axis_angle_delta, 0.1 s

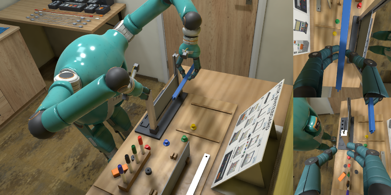R 410 -200 331, -21 60 -77, 98 13 -16, 24, tips 0 -21 146, 12 20 146, -12 20 147. L 506 45 261, -3 -24 -97, -100 -7 5, 10, tips 0 14 145, 12 -13 146, -12 -13 146. Base. Camera 901 -824 980, -45 61 -65, 86 48 -14

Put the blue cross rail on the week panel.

right position: 0.0 0.0 0.0; gripper: 2.4; thumb: 0.0 0.0 0.0; index: 0.0 0.0 0.0; middle: 0.0 0.0 0.0
left position: -3.1 -0.3 3.1; rotation: 0.00 1.00 0.00 4.3; gripper: 0.0; thumb: 0.0 -2.5 -1.3; index: 0.0 1.9 -0.9; middle: 0.0 1.8 -0.8
base: 0.0 0.0 0.0
